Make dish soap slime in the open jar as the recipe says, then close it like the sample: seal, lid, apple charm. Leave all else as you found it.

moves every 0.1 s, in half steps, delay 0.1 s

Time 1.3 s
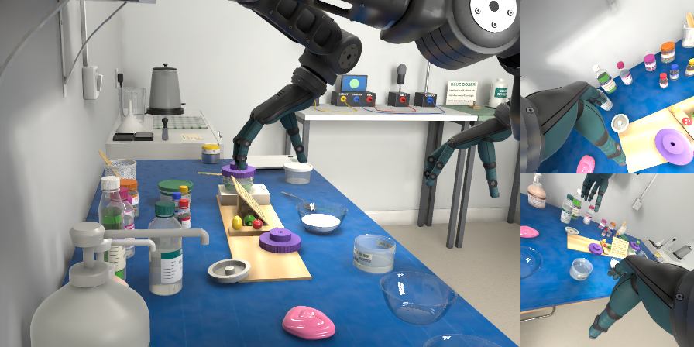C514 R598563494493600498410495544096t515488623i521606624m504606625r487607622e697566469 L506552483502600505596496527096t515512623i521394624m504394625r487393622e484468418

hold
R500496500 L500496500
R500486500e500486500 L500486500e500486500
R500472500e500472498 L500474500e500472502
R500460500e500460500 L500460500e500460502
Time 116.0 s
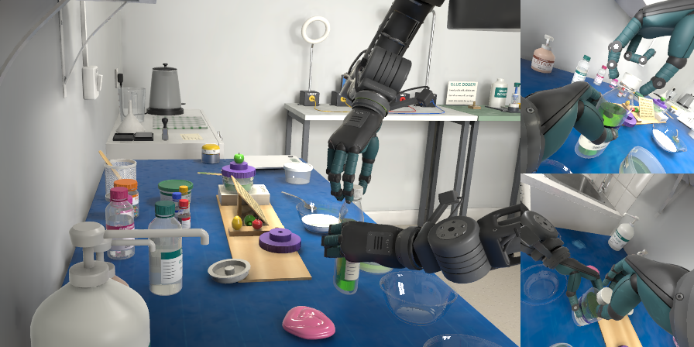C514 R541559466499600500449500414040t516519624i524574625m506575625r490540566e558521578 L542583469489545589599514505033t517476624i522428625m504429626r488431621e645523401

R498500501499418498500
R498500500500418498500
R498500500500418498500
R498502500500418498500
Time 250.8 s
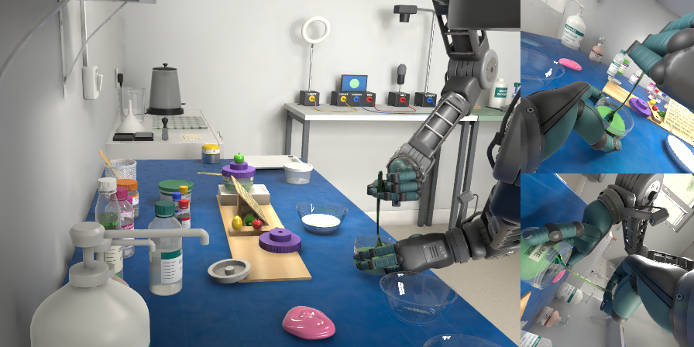C514 R553566484414503449551492414000t518539605i520550606m507545563r490543556e631515586 L560599490442546568576501565070t515494624i524409625m506409625r490457556e585528405

R473500545
R504500554
R533500524
R544500486
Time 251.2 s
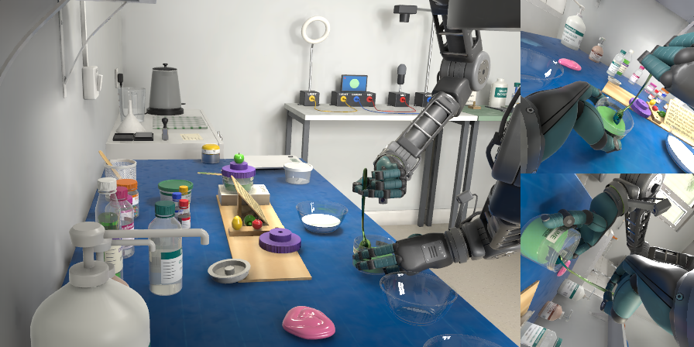C514 R549566491414503449551492414000t518539605i520550606m507545563r490543556e629513590 L560599490442545568576501565070t515494624i524409625m506409625r490457556e585528405

R527498453
R496500448
R467500476
R454500514
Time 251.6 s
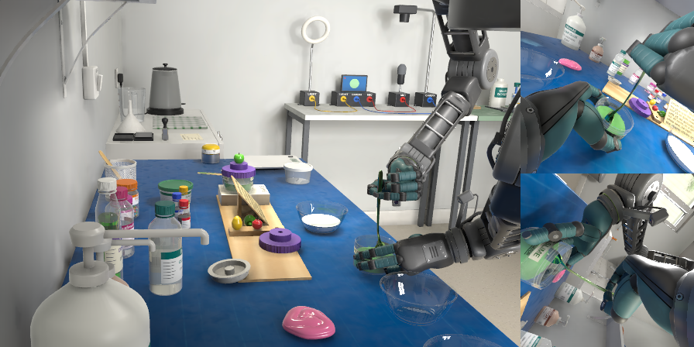C514 R552566484414503449550492414000t518539605i520550606m507545563r490543556e631515586 L560599490442546568576501565070t515494624i524409625m506409625r490457556e585528405

R475500546
R504500554
R533500524
R544500486
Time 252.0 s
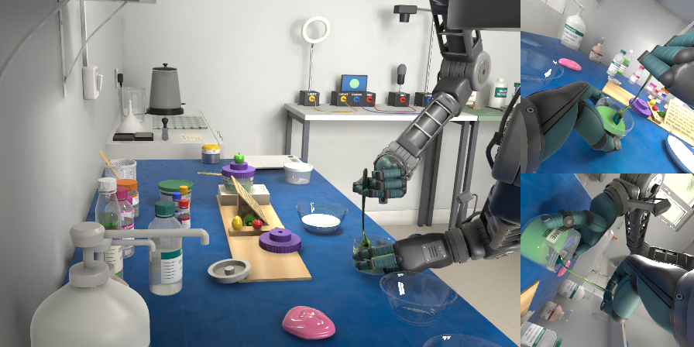C514 R549566492414503449551492414000t518539605i520550606m507545563r490543556e631512590 L560599490442545568576501565070t515494624i524409625m506408625r490457556e585528405

R527500453
R496500448
R467498476
R454500514
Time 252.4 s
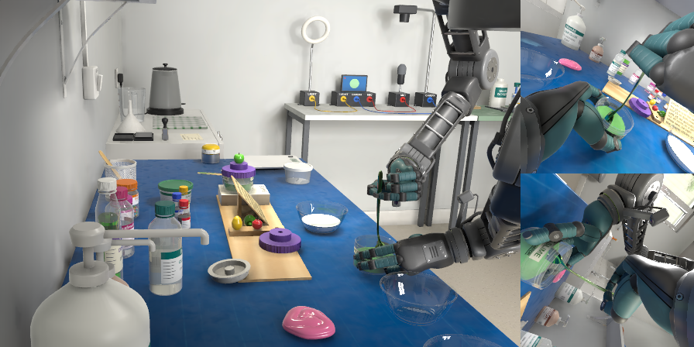C514 R552566484414503449550492414000t518539605i520550606m507545563r490543556e631515586 L560599490442546568576501565070t515494624i524409625m506409625r490457556e585528405

R475500547
R504500554
R535500525
R544500486
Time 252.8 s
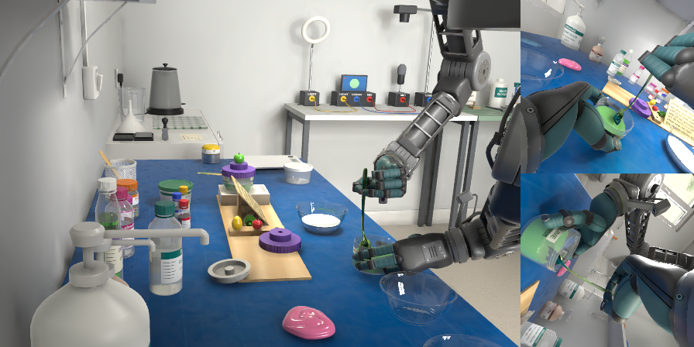C514 R549566491414503449551492414000t518539605i520550606m507545563r490543556e630513590 L560599490442545568576501565070t515494624i524409625m506408625r490457556e585528405

R525500453
R496500448
R467500476
R456500514
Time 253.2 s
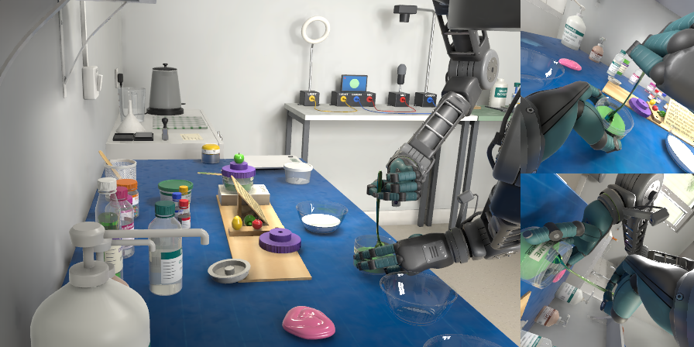C514 R553566484414503449551492414000t518539605i520550606m507545563r490543556e631515586 L560599490442546568576501565070t515494624i524409625m506409625r490457556e585528405

R473500545
R504500552
R535500525
R546500486
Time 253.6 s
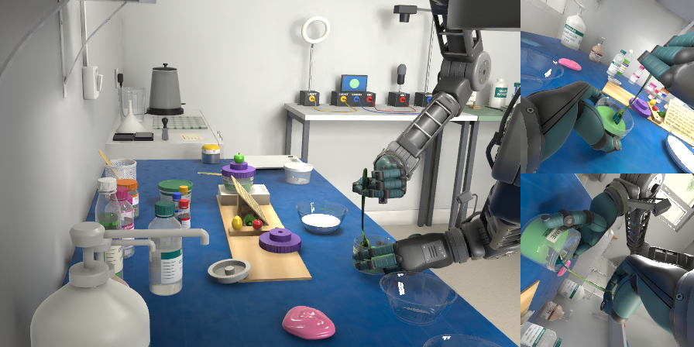C514 R549566492414503449551492414000t518539605i520550606m507545563r490543556e631512590 L560599490442545568576501565070t515494624i524409625m506408625r490457556e585528405

R525500454
R496500448
R465498475
R454500514
